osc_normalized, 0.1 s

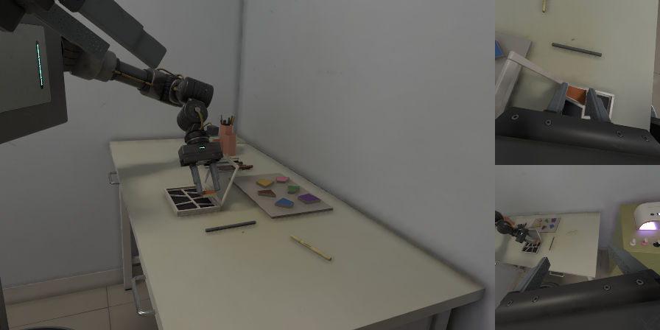R 502 -362 417, 57 60 -56, 73 -69 -1, 110. L 500 188 66, 32 -46 -83, -86 -51 -5, 38. Camera 652 -715 420, -5 95 -30, 100 7 6

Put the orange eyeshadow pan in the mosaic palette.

[0.000, 0.000, 0.000, 0.000, 0.000, 0.000, -1.00, -0.002, 0.004, -0.028, 0.000, 0.000, 0.000, 0.40]
